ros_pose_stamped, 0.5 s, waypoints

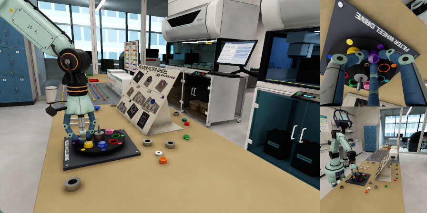R 477 -18 47, 1 1 -100, -43 90 0, 24, tips 0 -20 146, 17 10 146, -17 10 146. Base. Camera 705 -611 328, 5 96 -27, 100 -4 4
pose: {position: {x: 0.4766, y: -0.0183, z: 0.0468}, orientation: {x: -0.220, y: 0.975, z: 0.002, w: 0.004}}
gripper: {position: 0.0239}
thumb: {thumb_x: 0.0000, thumb_y: -0.0203, thumb_z: 0.1462}
index: {index_x: 0.0174, index_y: 0.0104, index_z: 0.1464}
middle: {middle_x: -0.0165, middle_y: 0.0098, middle_z: 0.1461}
base: {forward: 0.0000, left: 0.0000, turn_left: 0.000}

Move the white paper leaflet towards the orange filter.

pose: {position: {x: 0.4759, y: -0.0175, z: 0.0599}, orientation: {x: -0.221, y: 0.975, z: 0.002, w: 0.004}}
gripper: {position: 0.0301}
thumb: {thumb_x: 0.0000, thumb_y: -0.0224, thumb_z: 0.1462}
index: {index_x: 0.0202, index_y: 0.0119, index_z: 0.1463}
middle: {middle_x: -0.0193, middle_y: 0.0114, middle_z: 0.1461}
